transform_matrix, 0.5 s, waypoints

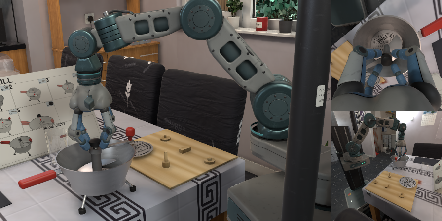R 421 446 163, 0 0 -100, 81 59 0, 42, tips 0 -30 157, 30 0 157, 0 31 157, -31 0 157. Camera -532 543 550, 91 -28 -31, -31 -95 -3
matrix: -0.593 0.805 0.002 0.421 0.805 0.593 0.001 0.446 0.000 0.002 -1.000 0.163; gripper: 0.042; thumb: 0.000 -0.030 0.157; index: 0.030 0.000 0.157; middle: 0.000 0.031 0.157; ring: -0.031 0.000 0.157

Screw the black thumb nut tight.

matrix: -0.986 -0.167 -0.001 0.421 -0.167 0.986 0.002 0.446 0.001 0.002 -1.000 0.163; middle: 0.000 0.030 0.157
